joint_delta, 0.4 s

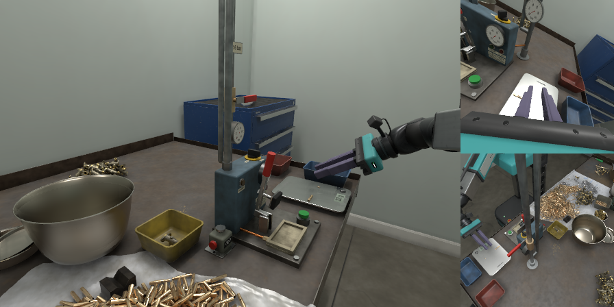R joints -24 75 123 59 -63 72, 609 479 100, -2 83 -56, 95 19 25, 23. Torso joints 655. Camera -134 332 380, 80 51 -31, 54 -84 2

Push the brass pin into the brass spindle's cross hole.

R538433557665486511495
